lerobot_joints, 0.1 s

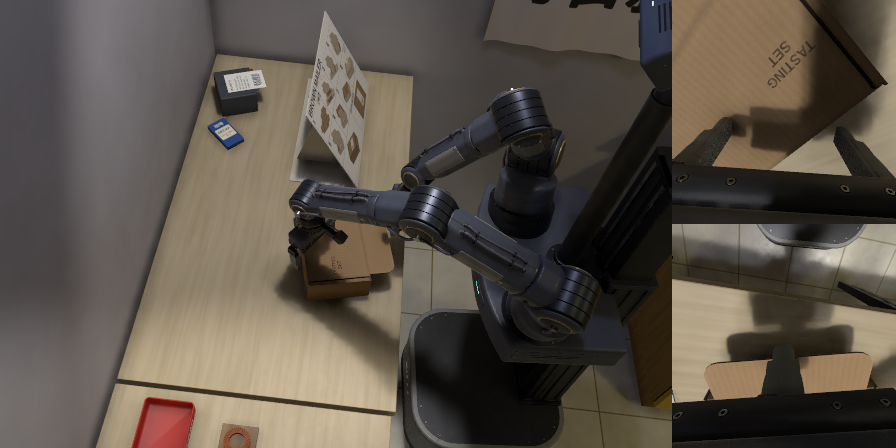R joints -62 56 -55 127 63 26 -49, 367 -105 99, 13 3 -99, -17 99 1, 0. L joints -24 73 -4 56 -10 61 -12, 569 -49 83, -8 -8 -99, 65 75 -11, 110. Torso joints 554. Base. Camera 574 876 1485, -3 -58 -81, -100 -2 6
{"right_j1.pos": -61.6, "right_j2.pos": 55.9, "right_j3.pos": -55.0, "right_j4.pos": 127.2, "right_j5.pos": 63.3, "right_j6.pos": 26.0, "right_j7.pos": -48.7, "right_grip.pos": 0, "left_j1.pos": -24.1, "left_j2.pos": 73.1, "left_j3.pos": -4.4, "left_j4.pos": 56.1, "left_j5.pos": -9.6, "left_j6.pos": 61.3, "left_j7.pos": -12.2, "left_grip.pos": 100, "t1.pos": 553.5, "forward.pos": 0.0, "left.pos": 0.0, "turn_left.pos": 0.0}

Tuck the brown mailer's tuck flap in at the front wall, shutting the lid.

{"right_j1.pos": -61.8, "right_j2.pos": 62.1, "right_j3.pos": -59.9, "right_j4.pos": 118.5, "right_j5.pos": 54.2, "right_j6.pos": 39.2, "right_j7.pos": -38.3, "right_grip.pos": 0, "left_j1.pos": -24.2, "left_j2.pos": 73.1, "left_j3.pos": -4.6, "left_j4.pos": 56.1, "left_j5.pos": -9.8, "left_j6.pos": 61.2, "left_j7.pos": -12.1, "left_grip.pos": 100, "t1.pos": 553.5, "forward.pos": 0.0, "left.pos": -0.2, "turn_left.pos": 0.0}
